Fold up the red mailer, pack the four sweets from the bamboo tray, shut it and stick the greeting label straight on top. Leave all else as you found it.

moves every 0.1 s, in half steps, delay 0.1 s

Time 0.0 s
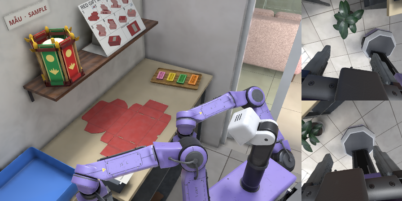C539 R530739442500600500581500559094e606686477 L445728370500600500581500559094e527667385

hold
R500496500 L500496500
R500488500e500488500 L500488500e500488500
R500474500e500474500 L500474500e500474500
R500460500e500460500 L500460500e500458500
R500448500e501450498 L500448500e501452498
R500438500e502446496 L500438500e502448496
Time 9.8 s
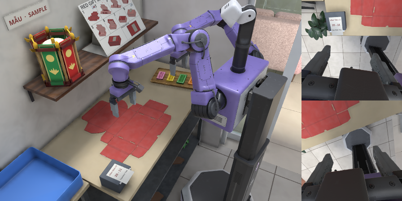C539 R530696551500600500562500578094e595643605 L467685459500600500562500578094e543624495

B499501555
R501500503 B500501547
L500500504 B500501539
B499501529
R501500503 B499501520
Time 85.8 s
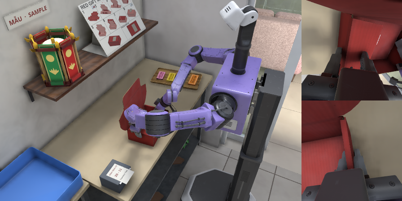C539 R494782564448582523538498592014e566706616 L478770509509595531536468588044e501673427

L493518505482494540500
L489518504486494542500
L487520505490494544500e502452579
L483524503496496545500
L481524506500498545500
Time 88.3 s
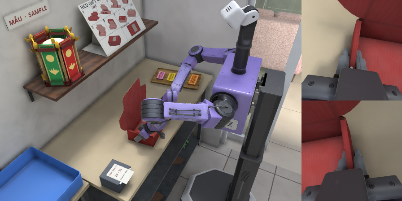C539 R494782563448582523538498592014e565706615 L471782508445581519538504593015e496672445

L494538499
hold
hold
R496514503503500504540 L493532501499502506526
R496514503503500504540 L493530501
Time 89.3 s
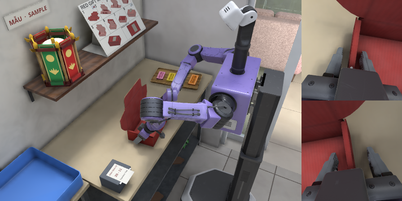C539 R494780564448582523538498592068e566705616 L471781508448583519538503592040e496671445

R570398494490500484500 L561398481502492472500e551398460
R577398516493498483500 L558404486505486458500e558400464
R571410550495494487500e574448563 L536430500509478449500e546426474
R565430581498492490500e600462569 L514454513514470444500e528464478
R563460604500492491500e621478571 L500470522517468444500e509502473
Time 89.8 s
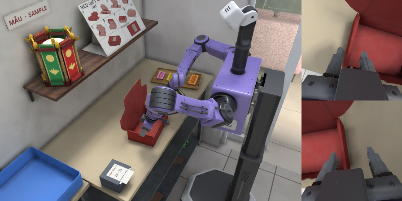C539 R509759567456588518536499593068e574693625 L481763505468593518529491595040e506653437

R564484614502492492500e632492562 L497474525517468446500e497526465
R567506618502492492500e640502551 L498478521516474454500
R567518618501492494500e646508538 L499482515512482466500
R564526614501492494500 L500490509507490481500
R561526608501494494500
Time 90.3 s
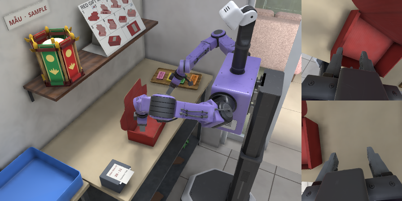C539 R523757592459590515529497596068e603691639 L481758509497597525503475597040e506656431

R550520589502494496500
R536516567502496496500
R520510537
R508504515
hold
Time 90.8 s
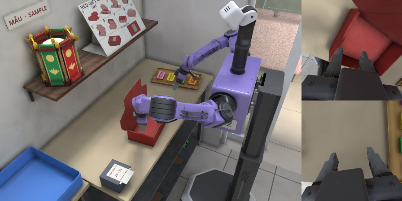C539 R532761608461591514526496597068e624692640 L481757509498597526501474597040e506657430

hold
L500500500
hold
hold
R502500501 L501500498
R504498502
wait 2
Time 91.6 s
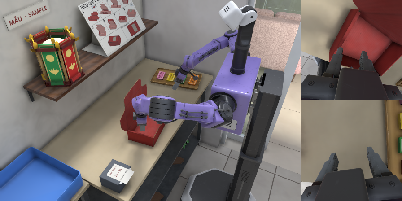C539 R532761608461591515526495597068e625692640 L481758509499597526502474597040e506657430

hold
hold
B500500508
B500500523
R499500497 L502500496 B500500542
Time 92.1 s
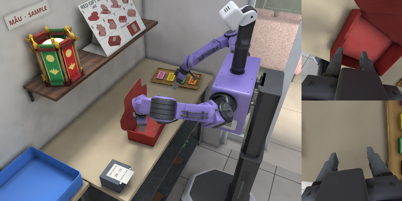C539 R531760607461591514524496597068e624692640 L481757507498597526500474597040e506657429

R498500495 B500500555
B500500563
R499500497 L499500497 B500500563
B500500556
B500500543
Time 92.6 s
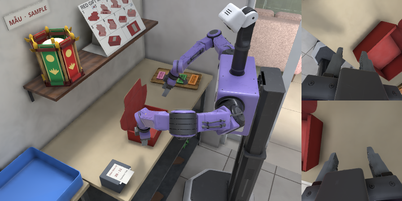C539 R511760588459591506504495600068e597692640 L483758480493597525480474595040e523657411

B500500525
R501500503
L500500504
hold
R502500501
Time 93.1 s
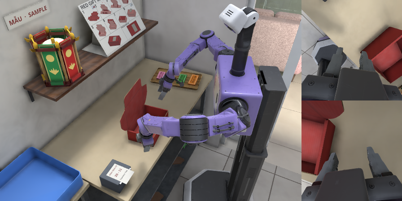C539 R506760582459591503497495600068e586692639 L485757473491597524474474593040e531657404

hold
hold
R500500500
hold
hold
R516502517502492496500 L498494504506494492500
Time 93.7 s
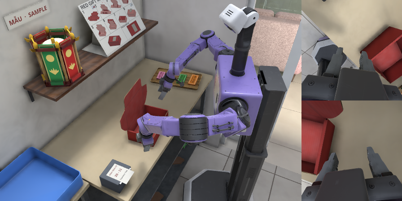C539 R506760582459591503498495600068e586692639 L485758473491597524474474593040e531657404

R534502535506482492500 L496488507513488482500
R559504562510470485500 L492482512520478468500
R577506580512462479500 L490476515527472460500
R589508595514456476500 L487472518532468453500
R594508599517454475500 L486468520533466451500
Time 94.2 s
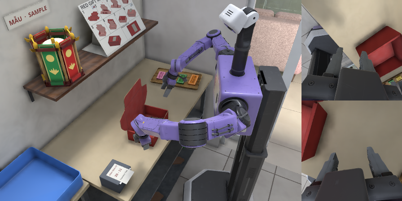C539 R515761592466594502482491598068e599692640 L484755475503594534460470587040e530661402

R595508602518452473500 L483466521534466450500
R597508603518452473500 L483466521535466451500
R596508605518452473500 L483464521535466451500
R597508606518452473500 L481464520535464451500e490544493
R597508607518452473500 L481464520534464450500e492542494
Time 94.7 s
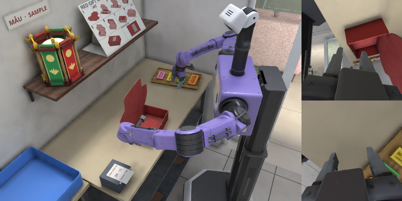C539 R535763614483598505446487583068e623692636 L480748479524577560428472564040e528670401

R597508607518452473500e562490468 L480464519534466450500
R595506607518452473500 L478464518533466451500
R595506607518452473500 L478466518531468455500
R593506606518454473500 L482472514527474464500
R587506600517456475500 L487478509520480472500
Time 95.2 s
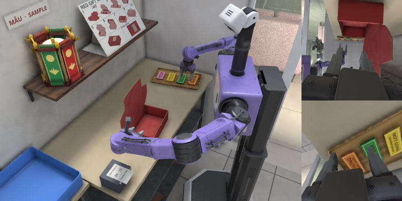C539 R556764637499599514418491556068e639691629 L475739484529548583408491537040e526678400

R571504582515464478500 L493486505512488484500
R553502560510474485500
R532500536507484490500
hold
hold
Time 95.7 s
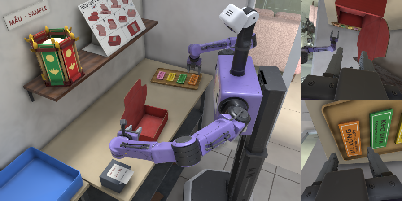C539 R571765654508597524406500533068e646690624 L474736485526537589404500528040e526680399

hold
hold
R500524509500504500500
R499548520500506500500
R498574526500506500500
R498584526500506500500
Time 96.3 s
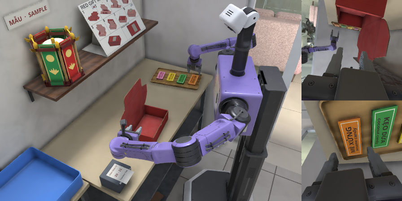C539 R571769656509597524406500534068e644690625 L474737485526537589404500528040e526680399

R499578515
R501562507
R502538501
hold
hold
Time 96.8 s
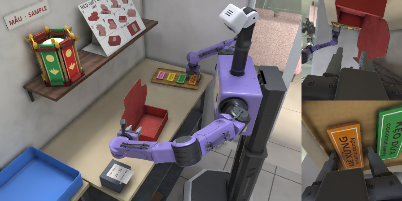C539 R571784659510597524407500536068e638692629 L474737485526537589404500528040e526680399

hold
R498500499500500500479
hold
hold
hold
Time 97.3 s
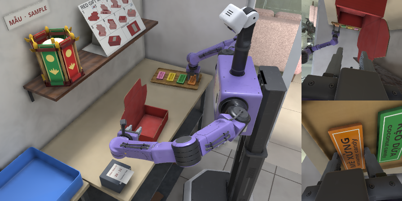C539 R571784659510597524407500536054e638692629 L474737485526537589404500528040e526680399

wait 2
R500496500500500500490
R500474500
R496452494
R479440465
R457442432e493498505
R436456399
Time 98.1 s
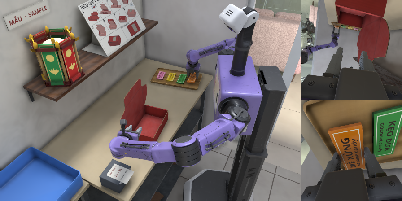C539 R569777656509597524407500536054e640691628 L474736485526537589404500528040e526680399

R422470382
R418480373
R416482372
R418482371
R418482371
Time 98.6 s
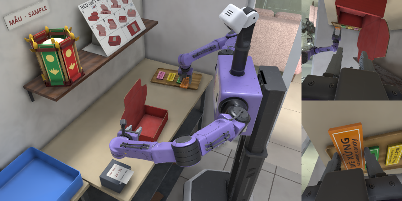C539 R552770630510596524407500537054e627691635 L474737485526537589404500528040e526680399

R418482371
R418482371
R418482373
R418482373499502502500
R418482373
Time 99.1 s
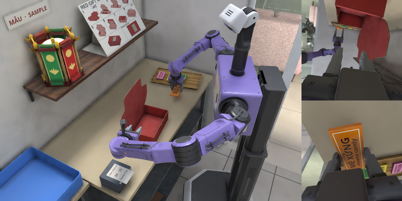C539 R534767601510596525407500536054e595692640 L474737485526537589404500528040e526680399

R418482371e344492450
R418482371e348494432
R417484370498500499500e360494422
R414486371e370494410
R414490371e382496400
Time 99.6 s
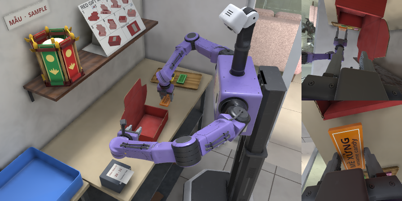C539 R516763573510596525407500537054e560690629 L474737485526537589404500528040e526680399

R413494373e394500388
R415498374e408502384
R418498377e422504382
R422500386e438508385
R436498408498502504500e455512402
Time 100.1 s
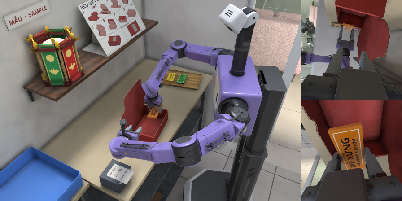C539 R497762545511596525407501537054e536690604 L474737485526537589404500528040e526680399

R453500432
R471500464
hold
hold
R499500502
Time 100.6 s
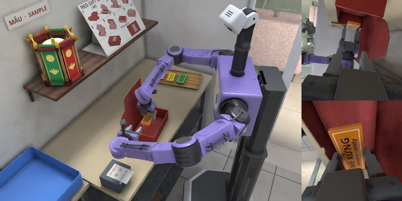C539 R489762533510597524408500538054e530691589 L474737485526537589404500528040e526681399

hold
R500502500
R500518500
R499538502
R501560503500498500500
R501574503e502548492
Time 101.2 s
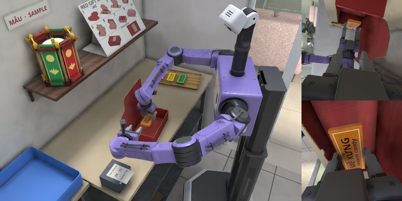C539 R489765533510597524408500538054e530693588 L474737485526537589404500528040e526681399

R501580503e503552490
R499578502e503550488
R501566503e504540491
R502548501
R500526500
